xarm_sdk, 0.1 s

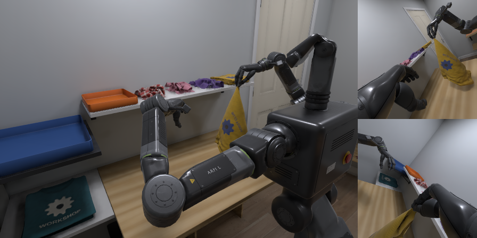R 425 -110 1282, 25 42 -87, 43 76 49, 0, tips 14 46 124, 22 49 125, 5 52 128, -12 47 122, -28 49 110. L 378 282 1197, 30 -44 -84, -53 66 -54, 62, tips 15 -11 125, 21 -87 126, 4 -90 125, -12 -90 122, -27 -92 108. Base. Camera -305 694 1493, 81 -47 -35, -52 -85 -5
right.set_servo_cartesian([425.5, -110.4, 1281.8, 150.6, 0.5, 150.3])
right.set_gripper_position(0)
right.move_thumb(14.3, 45.9, 124.4)
right.move_index(22.5, 48.7, 125.2)
right.move_middle(5.1, 51.8, 127.7)
right.move_ring(-12.4, 46.7, 121.9)
right.move_little(-27.6, 49.4, 109.6)
left.set_servo_cartesian([377.8, 281.7, 1196.6, -147.6, -2.1, -142.4])
left.set_gripper_position(550)
left.move_thumb(15.2, -11.5, 124.6)
left.move_index(21.0, -87.4, 125.7)
left.move_middle(4.1, -89.9, 125.3)
left.move_ring(-12.4, -90.2, 121.6)
left.move_little(-27.3, -92.0, 108.0)
base.move(0.0, 0.0, 0.0)

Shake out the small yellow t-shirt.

right.set_servo_cartesian([420.6, -93.4, 1326.9, 145.5, 0.4, 148.8])
right.move_thumb(20.4, 85.5, 101.3)
right.move_index(17.6, 26.1, 112.8)
right.move_middle(4.9, 35.2, 118.1)
right.move_ring(-12.5, 46.7, 121.9)
right.move_little(-28.0, 50.0, 109.5)
left.set_servo_cartesian([385.0, 265.5, 1170.3, -143.7, -1.8, -148.1])
left.set_gripper_position(622)
left.move_thumb(15.2, -4.3, 124.4)
left.move_index(21.0, -88.8, 125.8)
left.move_middle(4.1, -89.6, 125.3)
left.move_ring(-12.5, -90.0, 121.6)
left.move_little(-27.3, -91.2, 108.9)
base.move(0.0, 0.2, 0.0)
